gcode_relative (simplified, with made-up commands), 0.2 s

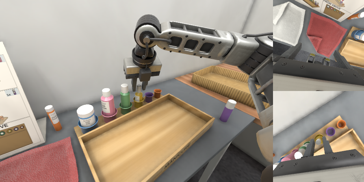R 459 -258 102, 34 -10 -94, -28 -96 0, 27. L 327 164 200, 0 0 -100, 16 -99 0, 110. Base. Head -31 31. Camera 118 -46 325, 74 -44 -51, -51 -86 0

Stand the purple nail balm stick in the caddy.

T1 G91 G1 X-0.5 Y-1.1 Z16.8
